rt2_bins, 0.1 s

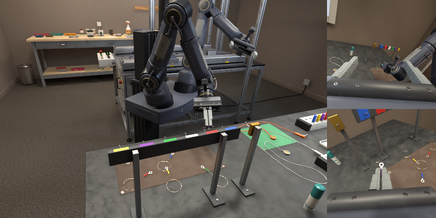R 432 -308 137, 49 -74 -45, -86 -49 -13, 3. L 402 74 356, 35 -94 -7, -88 -35 32, 110. Camera 671 -926 525, -53 72 -46, 80 60 2

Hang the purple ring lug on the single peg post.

0 139 126 138 104 114 144 254 128 128 128 128 128 128 0
